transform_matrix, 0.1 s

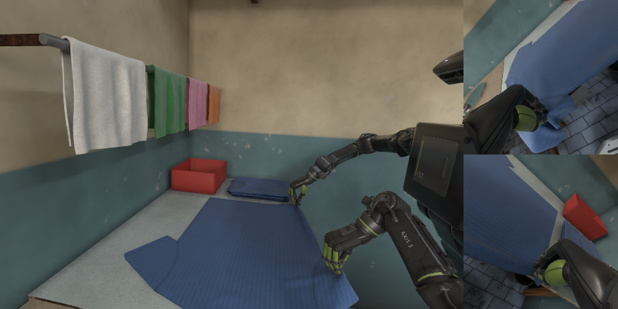R 421 -341 46, 1 -1 -100, 100 4 0, 0, tips 15 42 125, 22 53 126, 3 51 125, -13 47 121, -27 49 109. L 323 109 56, -1 0 -100, -100 -5 1, 0, tips 13 -41 125, 21 -52 126, 2 -52 125, -13 -47 122, -28 -49 110. Base. Camera 485 745 487, 23 -95 -21, -97 -25 4
right matrix: -0.037 0.999 0.005 0.421 0.999 0.037 -0.012 -0.341 -0.012 0.005 -1.000 0.046; gripper: 0.000; thumb: 0.015 0.042 0.125; index: 0.022 0.053 0.126; middle: 0.003 0.051 0.125; ring: -0.013 0.047 0.121; little: -0.027 0.049 0.109
left matrix: 0.047 -0.999 -0.007 0.323 -0.999 -0.047 0.004 0.109 -0.004 0.007 -1.000 0.056; gripper: 0.000; thumb: 0.013 -0.041 0.125; index: 0.021 -0.052 0.126; middle: 0.002 -0.052 0.125; ring: -0.013 -0.047 0.122; little: -0.028 -0.049 0.110
base: 0.000 0.000 0.000

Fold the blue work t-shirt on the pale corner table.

right matrix: -0.037 0.999 -0.006 0.431 0.999 0.037 -0.012 -0.341 -0.012 -0.006 -1.000 0.042; thumb: 0.020 0.078 0.104; index: 0.019 0.032 0.116; middle: 0.005 0.041 0.120; ring: -0.012 0.047 0.122; little: -0.028 0.050 0.109
left matrix: 0.048 -0.999 -0.018 0.333 -0.999 -0.048 0.004 0.110 -0.004 0.018 -1.000 0.052; thumb: 0.020 -0.079 0.104; index: 0.019 -0.030 0.115; middle: 0.005 -0.041 0.120; little: -0.027 -0.049 0.109
base: 0.001 0.000 0.001
